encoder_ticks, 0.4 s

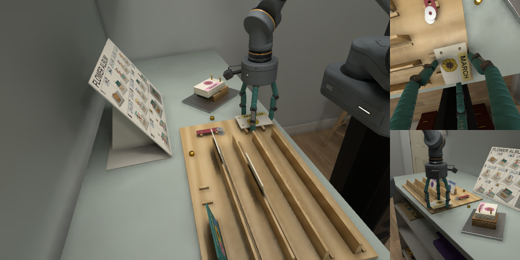R joints -67 116 32 119 -8 34 94, 337 -101 26, 0 0 -100, 47 -88 0, 87. Torso joints 748. Camera 606 514 461, -9 -81 -58, -98 17 -9
1281,3369,2418,3396,1953,2431,3120,87,748

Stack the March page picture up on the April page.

1297,3356,2363,3394,1935,2497,3099,76,748
